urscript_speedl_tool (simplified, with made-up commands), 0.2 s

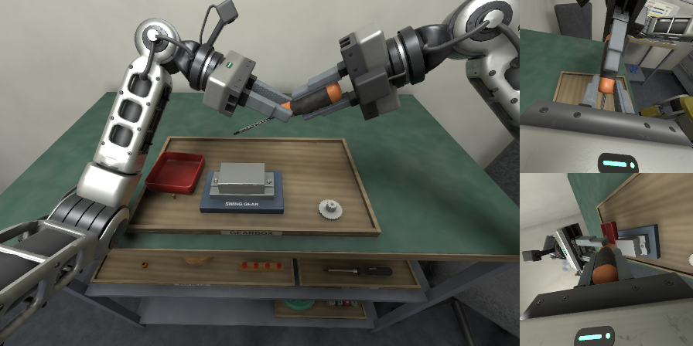R 73 182 329, -83 54 17, 53 84 -10, 29. L 41 195 335, 91 38 -17, -19 1 -98, 26. Base. Head 3 46. Camera 376, 0 72 69, 100 0 0

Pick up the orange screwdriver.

right: speedl(in_tool([0.000, 0.000, 0.000, 0.00, 0.00, 0.00]), a=5)
right: rq_move(211)
left: speedl(in_tool([-0.002, 0.000, 0.001, 0.00, 0.00, 0.00]), a=5)
left: rq_move(101)
set_base([0.000, 0.000, 0.00])
set_head([0.00, 0.00])
